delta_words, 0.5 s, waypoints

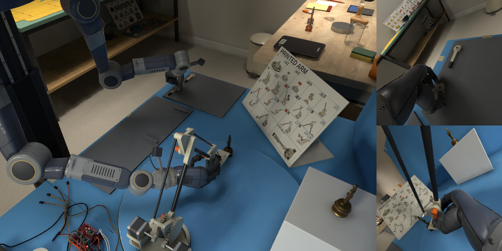R 62 698 657, 52 19 83, 85 -2 -52, 28, tips 15 26 124, 21 69 125, 4 69 125, -13 64 121, -28 66 110. L -56 801 1230, 0 100 0, 35 0 -94, 10, tips 18 -29 106, 18 -64 107, 6 -44 74, -10 -40 66, -21 -39 60. Base. Camera 816, 0 65 76, 100 1 0

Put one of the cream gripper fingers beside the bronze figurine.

R right 0 close 15t501516496i500489497m501495499r500500500l500501500 L down 4 tipaway 0 close 6t500495500i500504500m500500500r500500499l500500500 B500500500
